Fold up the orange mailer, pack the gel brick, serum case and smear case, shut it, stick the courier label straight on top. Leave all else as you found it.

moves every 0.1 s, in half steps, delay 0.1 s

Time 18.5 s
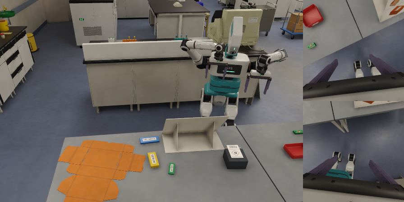C534 R630726664500600500402500519128e573672711 L695730613500600500402500519128e750675663

hold
R500496500 L500496500
R500482500e500482500 L500482500e500482500
R500466500e500464500 L500466500e500464500
R500454500e500456500 L500454500e500456500
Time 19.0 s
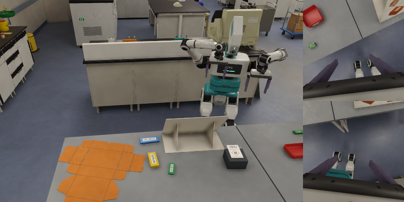C534 R630723664500600500402500519128e573671711 L695727613500600500402500519128e750674663

R500448500e502456499 L500448500e498456501
R500450500e502456499 L500450500e498456501
R500456500e500458500 L500456500e500458500
R500458500e500458500 L500458500e500458500
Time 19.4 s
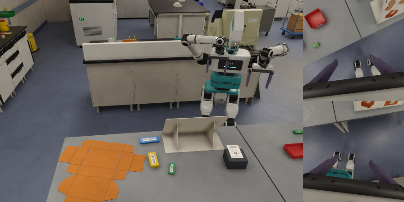C534 R630713664500600500402500519128e573661711 L695716613500600500402500519128e749664663

R500460500e500458500 L500460500e500458500
R500464500e500460500 L500464500e502458499
R500474500e497464499 L500474500e504464498
Re497480499
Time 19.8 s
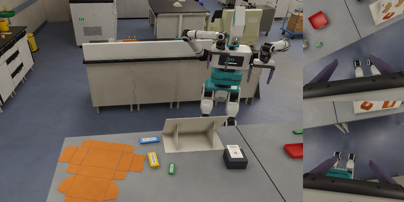C534 R630704664500600500402500519128e573652711 L695707613500600500402500519128e749655663

hold
hold
hold
hold
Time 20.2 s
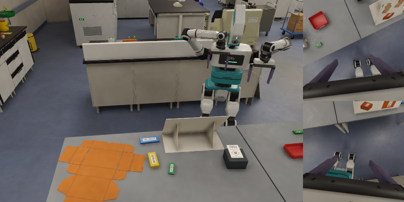C534 R630704664500600500402500519128e573649711 L695707613500600500402500519128e750652662

hold
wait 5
B500500498
B499500491
B497500482
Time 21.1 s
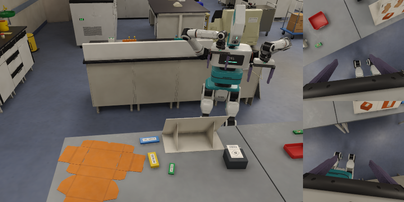C534 R630704664500600500402500520128e573649711 L694707613500600500402500520128e750652662

B496500472
L498498501 B495500463
R498500501 B494500455
B493500448
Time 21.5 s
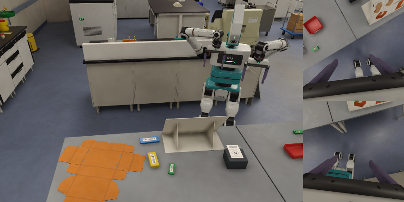C534 R623704671500600500404500529128e571649721 L682707614500600500404500529128e743652659

L498500501 B492501440
B491501434
B490501429
R499500503 B490500425
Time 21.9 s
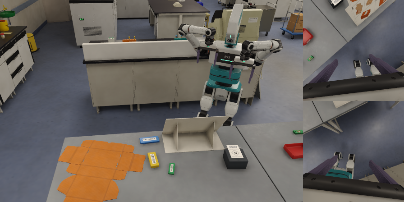C534 R612704687500600500411500546128e570649744 L659707619500600500411500546128e728652652

B489501422
L498500501 B489501420
B489501420
B489501420
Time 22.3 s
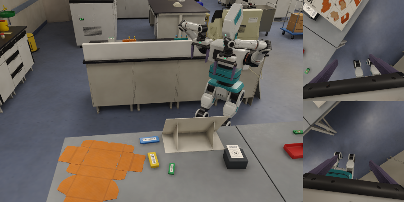C534 R602704709500600500425500566128e574649775 L631707633500600500425500566128e707652648

B489501422
B490500424
B491500428
B491501433
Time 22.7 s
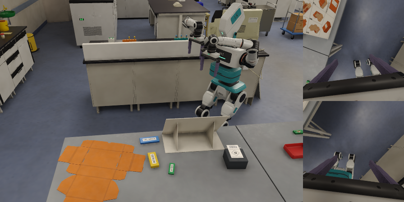C534 R597704733500600500442500582128e586649803 L608707652500600500442500582128e685652649

L502500499 B492501439
B493500446
R499500498 B494500454
B494500462
